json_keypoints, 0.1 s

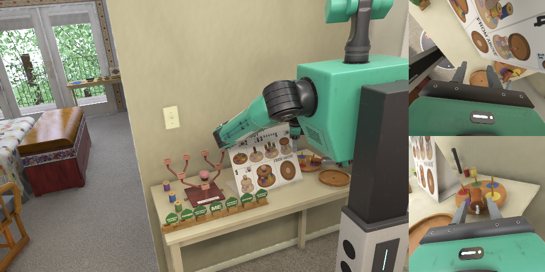R 500 -221 48, 57 80 -20, 81 -58 1, 48. L 422 0 199, 0 -1 -100, 84 -54 1, 48. Base. Camera -795 676 849, 91 -17 -38, -21 -97 -9
{"right": {"points": [431.7, -316.3, 71.3, 472.7, -200.9, 47.6, 527.8, -240.2, 48.1]}, "left": {"points": [421.7, 1.3, 319.3, 450.4, -17.8, 199.5, 393.5, 18.6, 199.2]}, "base": [0.0, 0.0, 0.000]}

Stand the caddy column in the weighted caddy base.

{"right": {"points": [441.3, -301.5, 66.8, 482.3, -186.2, 42.8, 537.4, -225.6, 43.4]}, "left": {"points": [421.7, 1.5, 319.3, 450.4, -17.8, 199.6, 393.5, 18.7, 199.1]}}
